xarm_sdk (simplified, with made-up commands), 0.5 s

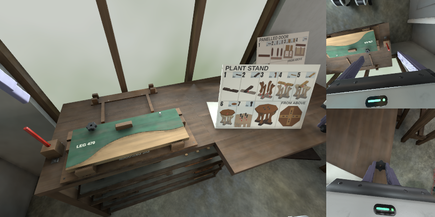R 401 -817 38, 6 -37 -93, -99 -16 0, 35. L 431 350 337, 20 0 -98, -11 99 -3, 128. Base. Head -9 46. Camera 150 -12 548, 69 -10 -72, -15 -99 0
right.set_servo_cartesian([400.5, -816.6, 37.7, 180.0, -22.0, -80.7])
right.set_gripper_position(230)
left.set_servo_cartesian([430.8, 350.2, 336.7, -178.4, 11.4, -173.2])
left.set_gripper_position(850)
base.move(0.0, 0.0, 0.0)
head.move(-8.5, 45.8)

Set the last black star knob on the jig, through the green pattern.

right.set_servo_cartesian([414.0, -744.0, 101.2, 178.5, -18.5, -66.0])
right.set_gripper_position(0)
left.set_servo_cartesian([430.4, 350.5, 336.7, -178.3, 11.4, -173.2])
head.move(-8.4, 45.8)
